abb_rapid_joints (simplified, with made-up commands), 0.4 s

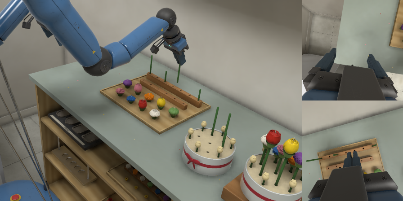R joints 1 28 85 -2 -84 4, 702 -235 187, 50 -4 -87, -10 -100 0, 6. L joints 4 -12 141 0 -105 -6, 400 238 193, 41 3 -91, -2 -100 -4, 94. Torso joints 705. Base. Camera -297 -1005 739, 63 58 -52, 71 -70 8
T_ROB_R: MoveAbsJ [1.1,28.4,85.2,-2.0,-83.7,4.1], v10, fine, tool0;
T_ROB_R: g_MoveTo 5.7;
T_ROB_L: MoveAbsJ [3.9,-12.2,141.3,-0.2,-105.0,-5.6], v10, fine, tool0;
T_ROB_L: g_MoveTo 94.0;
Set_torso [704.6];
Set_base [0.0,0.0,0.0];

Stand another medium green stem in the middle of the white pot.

T_ROB_R: MoveAbsJ [11.9,22.9,97.9,3.3,-91.1,-5.4], v300, fine, tool0;
T_ROB_R: g_MoveTo 0.0;
Set_base [-0.1,-0.2,0.0];
